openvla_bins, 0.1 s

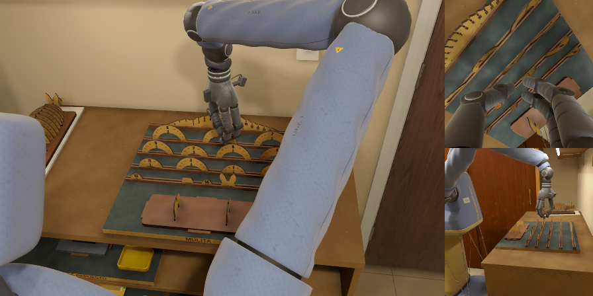R 5 -44 1211, 7 80 59, 54 47 -70, 13, tips 0 -19 176, 15 17 178, -15 17 178. Base. Camera 905, -4 -76 -65

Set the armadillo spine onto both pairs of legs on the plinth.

127 116 148 129 147 144 23 128 128 128 128 128 128 128 128 128 128 128 128
